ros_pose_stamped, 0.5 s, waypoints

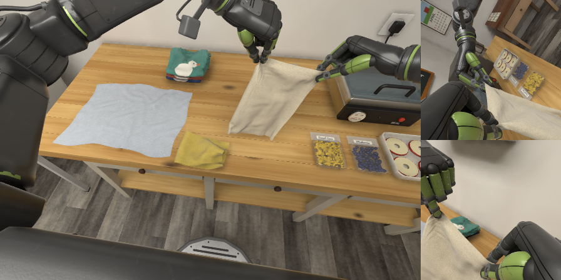R 516 -192 1127, 11 55 -83, 86 36 36, 0, tips 15 43 126, 16 57 127, 6 45 63, -10 43 56, -22 42 51. L 516 -43 1160, 30 -20 -93, 16 98 -15, 0, tips 16 -42 126, 16 -56 127, 7 -45 63, -10 -43 56, -22 -41 51. Base. Head 8 56. Camera 106 9 1427, 55 8 -83, 14 -99 0
right_pose: {position: {x: 0.5160, y: -0.1924, z: 1.1273}, orientation: {x: -0.493, y: -0.819, z: -0.278, w: 0.101}}
right_gripper: {position: 0.0000}
right_thumb: {thumb_x: 0.0146, thumb_y: 0.0428, thumb_z: 0.1256}
right_index: {index_x: 0.0158, index_y: 0.0566, index_z: 0.1267}
right_middle: {middle_x: 0.0063, middle_y: 0.0453, middle_z: 0.0629}
right_ring: {ring_x: -0.0105, ring_y: 0.0427, ring_z: 0.0560}
right_little: {little_x: -0.0217, little_y: 0.0417, little_z: 0.0513}
left_pose: {position: {x: 0.5155, y: -0.0430, z: 1.1604}, orientation: {x: 0.066, y: 0.981, z: -0.090, w: 0.161}}
left_gripper: {position: 0.0000}
left_thumb: {thumb_x: 0.0157, thumb_y: -0.0415, thumb_z: 0.1259}
left_index: {index_x: 0.0161, index_y: -0.0556, index_z: 0.1267}
left_middle: {middle_x: 0.0066, middle_y: -0.0448, middle_z: 0.0628}
left_ring: {ring_x: -0.0098, ring_y: -0.0429, ring_z: 0.0558}
left_little: {little_x: -0.0219, little_y: -0.0415, little_z: 0.0509}
base: {forward: 0.0000, left: 0.0000, turn_left: 0.000}
head: {pan: 0.141, tilt: 0.977}

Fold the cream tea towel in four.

right_pose: {position: {x: 0.5187, y: -0.2132, z: 1.1271}, orientation: {x: -0.473, y: -0.852, z: -0.223, w: 0.009}}
right_thumb: {thumb_x: 0.0167, thumb_y: 0.0648, thumb_z: 0.1175}
right_index: {index_x: 0.0198, index_y: 0.0351, index_z: 0.1182}
right_middle: {middle_x: 0.0063, middle_y: 0.0453, middle_z: 0.0628}
right_ring: {ring_x: -0.0107, ring_y: 0.0430, ring_z: 0.0557}
right_little: {little_x: -0.0213, little_y: 0.0416, little_z: 0.0513}
left_pose: {position: {x: 0.5219, y: -0.0610, z: 1.1344}, orientation: {x: 0.012, y: 0.977, z: -0.056, w: 0.207}}
left_thumb: {thumb_x: 0.0171, thumb_y: -0.0640, thumb_z: 0.1178}
left_index: {index_x: 0.0200, index_y: -0.0313, index_z: 0.1166}
left_middle: {middle_x: 0.0066, middle_y: -0.0445, middle_z: 0.0634}
left_ring: {ring_x: -0.0099, ring_y: -0.0431, ring_z: 0.0557}
left_little: {little_x: -0.0214, little_y: -0.0410, little_z: 0.0516}
base: {forward: 0.0001, left: 0.0001, turn_left: 0.000}
head: {pan: 0.139, tilt: 0.976}
